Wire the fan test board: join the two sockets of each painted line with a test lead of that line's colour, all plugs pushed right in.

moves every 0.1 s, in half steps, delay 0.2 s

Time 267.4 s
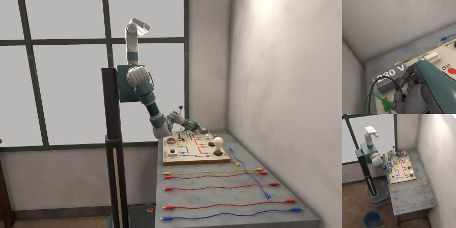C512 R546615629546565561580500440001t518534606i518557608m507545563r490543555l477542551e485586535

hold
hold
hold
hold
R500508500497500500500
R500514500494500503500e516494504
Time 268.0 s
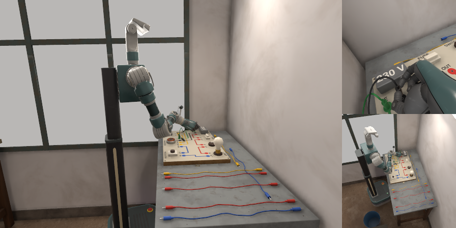C512 R546615628546565561580500440001t518534606i518557608m507545563r490543555l477542551e485586534

R501512501e521490504
R501508501t501509496i502491494r500500501l501500500e521492501
R501508499
R500506500
R500504500t501508496
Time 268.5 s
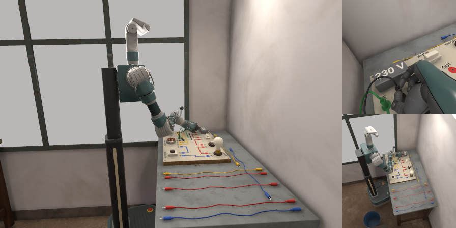C512 R547618629545567560580500440001t518534606i518557608m507545563r490543555l478542551e488585535

R499504501
hold
hold
hold
R499500501486500509500e519488512
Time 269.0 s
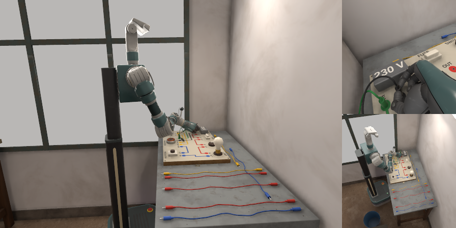C512 R547619628545567560580500440002t518534606i519557608m507545563r490543556l478542551e488585535

R497502503475500517500e536478526
R497502503471500522500e543472530
R496502501471500522500e542470532
R496500501471500522500t500511495i502490494e539468535
R496500501472500520500t500510496i502491495r500500499e536468535
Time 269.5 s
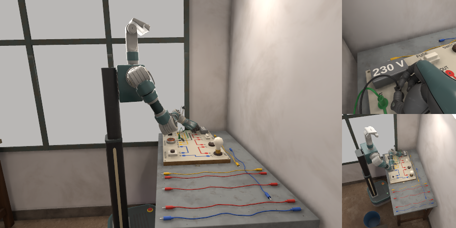C512 R547620628536580548580500440002t519534606i519557608m507545563r490543556l478542551e494581539

R496500501482500513500
R497502500
Rt500509496
Rt500511495i501489494
Rt501515492i502486491
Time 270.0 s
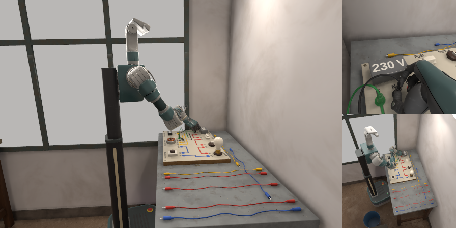C512 R546620628526590534580499440001t519535606i520557608m507545563r490543555l478542551e501575545

R497506500501500501500t502520488i502481486r500500501e506496497
R496510499t502523486i503479484e510494496
R496512499t502524484i505478483e510494496
R496516499r499500500e508496497
R494516500e508496497
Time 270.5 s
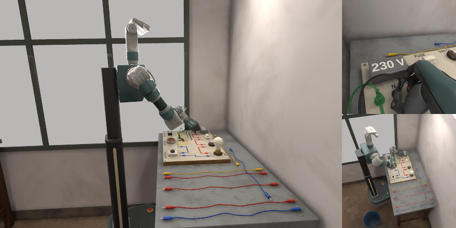C512 R546620628526590534580500440001t519535606i519557608m507545563r490543556l478542551e502575545

R494516500e508494497
hold
R496514499
hold
hold
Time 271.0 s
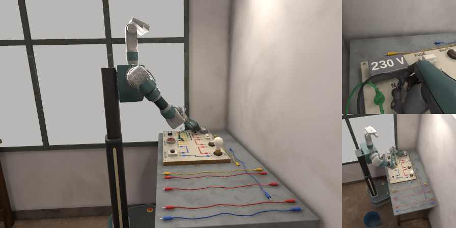C512 R546621628526590535580500440001t519535606i519557607m507545563r489543556l478542551e505573545

R497506500t500513493i502487493
R497502500t500501500i500499500e510494498
R499500501t500499500i500501500
R499498501t500498500i499502500
R499488504t500497500i500502500e513488501
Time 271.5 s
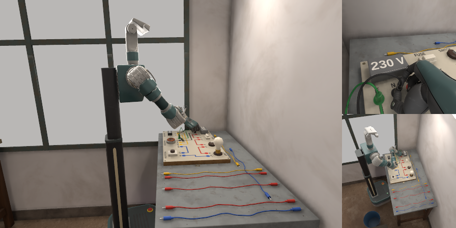C512 R546621627526590534580500440002t519535606i519558608m507545563r489543556l478542551e506572544

R499476504t500497501i500503500e524478501
R500480503t499496500i499506500m500499504r500498503l500499503e518482501
Rt499498500i499505500m500499506r500499503
Ri499502500m500500507r500498507l501498506
R499498501t499500500m500500506l501500504
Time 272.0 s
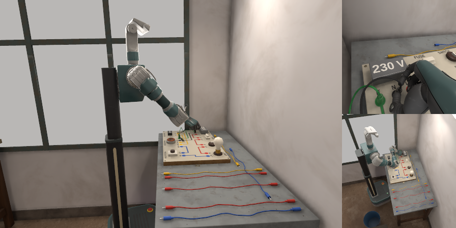C512 R546618628526590535580500440009t519530607i518563608m507544565r490542558l478541552e509569545

Rt499503500i500497500m500500506r500499506l501499505
R499496501t499505500i500495500
R499496499e511490500
Rt500503500i500495500
Ri500495500
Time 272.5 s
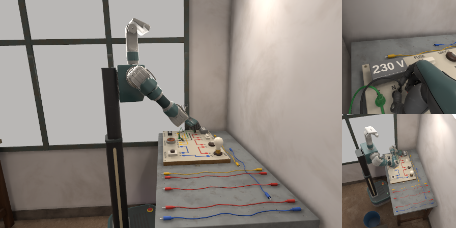C512 R546618628526590535580500440004t517533607i518561608m507544574r490540566l479539559e509569545

R497500500t500502500i500495500
Rt500499500i500499500
Rt501507495i502492495m500500498r500500499l500500499
Rt503516489i504484488m500500497r500500497l501500497
Rt503523484i505478483m500500497
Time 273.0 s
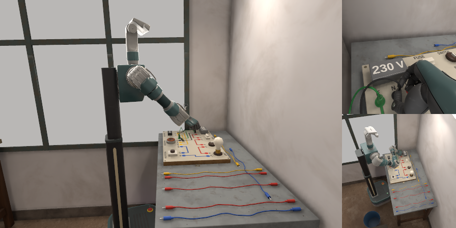C512 R546617628526590535580500440001t517534607i518557609m507544574r490540566l479539559e511568545

Rm500500497r500500497l501501497
Rt503525484i505477483m500500497r500500497
Rm500500497l500500498
Rt503524483i505477482m500500497r500500497l500500498
hold
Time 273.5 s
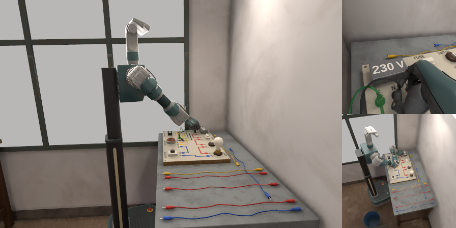C512 R546617628526590535580500440001t518535607i519557609m507544569r490540562l479540555e511568545

Rm500500497r500501497l500501498
R499504501499498499500
R499508501m500500497r500501498l500501498e509492503
R499512501e510488504
R500514500e509490503
R497518500m500501499r500501499l500501499e503498503
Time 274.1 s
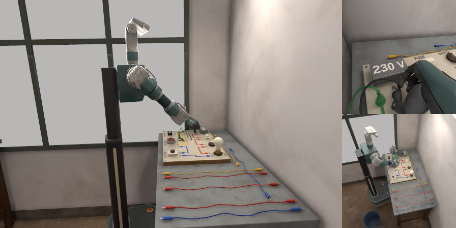C512 R546617628526590535580500440001t517535607i519557609m507544564r490541557l478541552e511567545

R499522499
R497520500
R496520499
R496518499
Ri505477483r500501499
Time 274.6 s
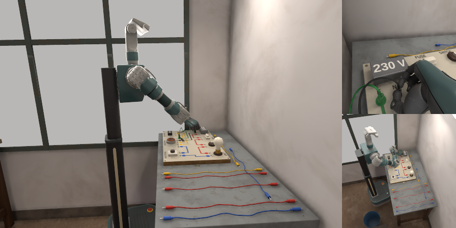C512 R546619629526590535580500440001t520534607i519556608m507545563r490542556l478542551e513566546

hold
hold
hold
Rt500523485i505478483
R496504501t499512494i502488493
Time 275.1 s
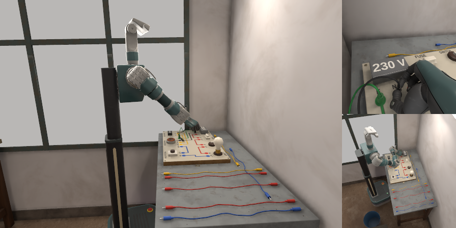C512 R546620628526590535580500440001t521535606i519557609m507545563r490543556l478542551e512566545

R496496501t500499500i500499500
Ri500501500
R499496501t500498500i500502499
R499494501500502500500t500497500i500502499
R501490501t500496500i500503499
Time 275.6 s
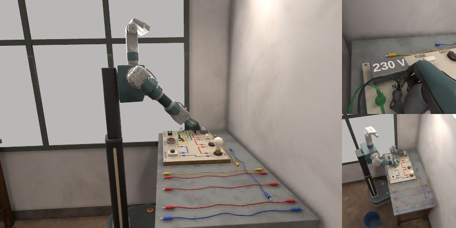C512 R546620628526590534580500440003t521534606i518558609m507545563r490543556l478542551e512566545

R500492500t499496500i499506500m500499505r500499502l500499501
Rt498498500i499505500m500498507r500498506l501498505
Rm500498507r500499505l501498504
Rt498500500m499500506r500499503l501498506
Rt499503500i501496499m499501505r500499506l501499505
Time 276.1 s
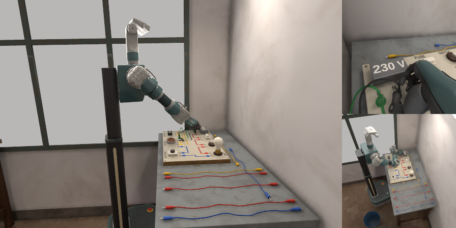C512 R547618628526590534580500440009t519529606i517564608m507543568r490541560l478540554e513566546

R500500500t499505500i501494499
R500502500i501495500l500500502
Ri500495500
Rt500498500i500495500
Rt500496500i500495500
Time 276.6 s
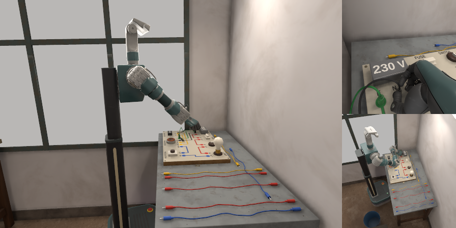C512 R547619628526590534580500440003t518533606i519559608m506544574r490540566l479539559e513566546

Ri501495500
Rt500506498i501495497m500500499r500500499l500500499
Rt502515493i503489491m500500497r500500497l501500498
Rt503523488i504482485l501500497
Rt503524485i505479482m500500497r500500497
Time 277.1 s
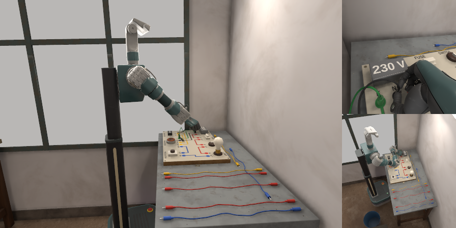C512 R547619628526590534580500440002t517532606i519555608m506544573r490540566l479539559e513566546

Rt503525484i505477481m500500497r500500497l501500497
Ri505476481m500500497r500500497
Ri505476481m500500497r500500497l500500498
Rm500500497r500500497l500500498
hold
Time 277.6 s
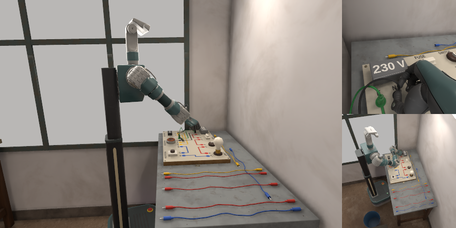C512 R547618628526590534580500440001t518534607i519556609m506544568r491540561l480539555e513566546

R497504500501502501500i505476480m500500497r500501498l500501498
R497508500
R494512500
R494514500m500501498r499501499l500501499
R494518500
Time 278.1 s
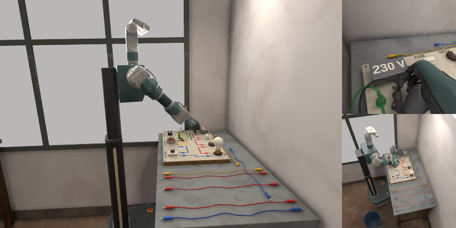C512 R547618628526590535579501439001t518534607i519556609m506544564r491540558l479540552e513566546

R494520500
Rr500501499l500501499
hold
hold
hold
